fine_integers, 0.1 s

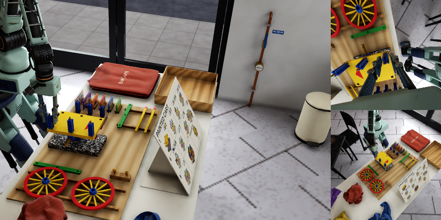R 338 -294 168, 0 -1 -100, -100 1 0, 30. Base. Camera 955 -1403 1070, -12 81 -57, 98 19 7
33772,-29415,16800,22079,-22293,116,3013,0,0,0

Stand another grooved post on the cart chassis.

33773,-29414,17564,22078,-22294,119,3014,2,-10,0
